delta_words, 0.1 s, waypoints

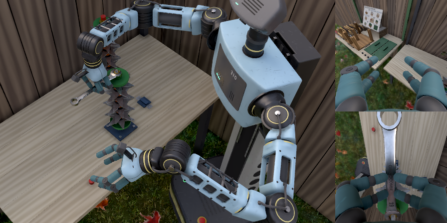R -204 1073 927, 0 100 0, -72 0 69, 9, tips 19 -13 107, 19 12 107, -19 13 107, -19 -13 107. L -127 910 499, -86 50 9, 10 0 99, 54, tips 19 35 131, 19 -35 131, -19 -35 131, -19 35 131. Base. Camera 1429, 4 79 61, 100 -5 0

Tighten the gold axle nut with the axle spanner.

R left 18 away 20 cw 15 close 9t500506495i500490491m500487489r500513489 L away 1 tipaway 0 close 1t500500501i500500501m500500500r500500500 B500500501
